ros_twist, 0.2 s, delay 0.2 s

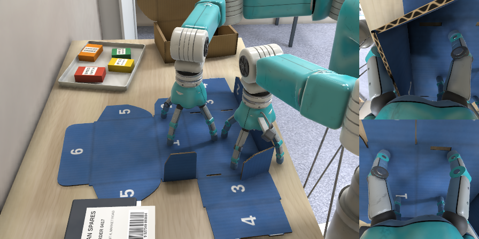R 515 -128 13, 0 0 -100, -67 74 0, 126, tips 0 -73 123, 71 0 123, 0 73 123, -73 0 122. L 396 -21 14, -3 -1 -100, 78 63 -3, 126, tips 0 73 122, 70 0 123, 0 -71 123, -70 0 123. Base. Camera 698 552 573, -18 -77 -61, -97 23 0

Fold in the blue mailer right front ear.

right_twist: {linear: {x: -0.005, y: -0.015, z: 0.164}, angular: {x: -0.01, y: -0.01, z: -0.10}}
right_gripper: {position: 0.117}
right_thumb: {thumb_x: 0.000, thumb_y: 0.049, thumb_z: 0.005}
right_index: {index_x: -0.053, index_y: 0.000, index_z: 0.003}
right_middle: {middle_x: 0.000, middle_y: -0.049, middle_z: 0.004}
right_ring: {ring_x: 0.058, ring_y: 0.000, ring_z: 0.003}
left_twist: {linear: {x: 0.000, y: 0.000, z: 0.000}, angular: {x: 0.00, y: 0.00, z: 0.00}}
left_gripper: {position: 0.115}
left_thumb: {thumb_x: 0.000, thumb_y: 0.000, thumb_z: 0.000}
left_index: {index_x: 0.005, index_y: 0.000, index_z: 0.000}
left_middle: {middle_x: 0.000, middle_y: 0.000, middle_z: 0.000}
left_ring: {ring_x: 0.000, ring_y: 0.000, ring_z: 0.000}
cmd_vel: {linear: {x: 0.000, y: 0.000}, angular: {z: 0.00}}
